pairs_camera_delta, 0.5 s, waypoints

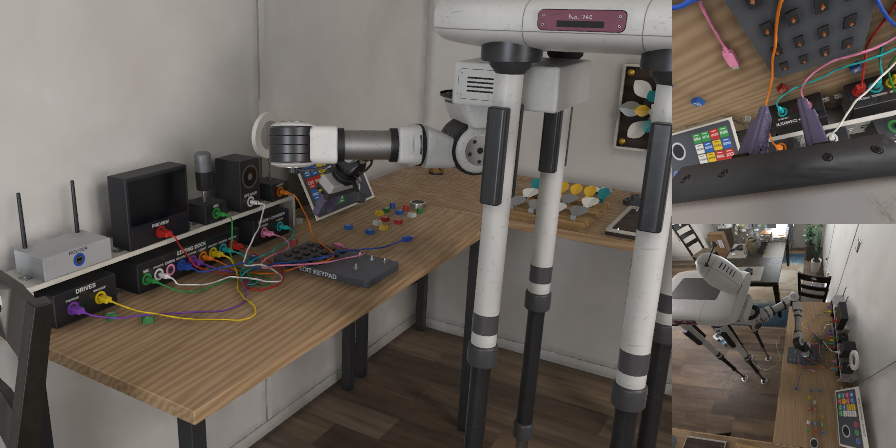R -34 -39 1895, -42 66 62, -67 22 -70, 34. Base. Camera 665, 1 -95 -30

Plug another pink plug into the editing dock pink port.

position x=+52 y=+41 z=+70 rotation rx=+0.3 ry=+2.4 rz=+0.6 | base forward=+0 left=+0 turn_left=+0.0
